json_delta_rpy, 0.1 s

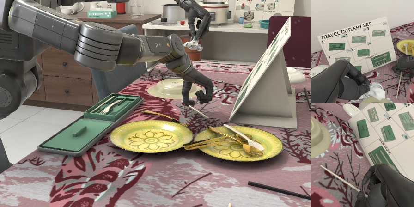R 570 -68 771, 0 1 -100, 92 40 1, 8, tips 17 30 106, 18 63 108, 6 44 74, -10 40 66, -21 39 60. L 580 153 954, -13 -41 -90, -95 30 0, 0, tips 19 -40 125, 26 -51 126, 6 -43 123, -10 -43 56, -22 -42 51. Base. Camera 479 -1302 1197, -3 95 -32, 100 3 -1

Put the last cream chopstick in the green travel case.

{"right": {"position": {"x": 0.2, "y": 0.0, "z": -5.9}}}
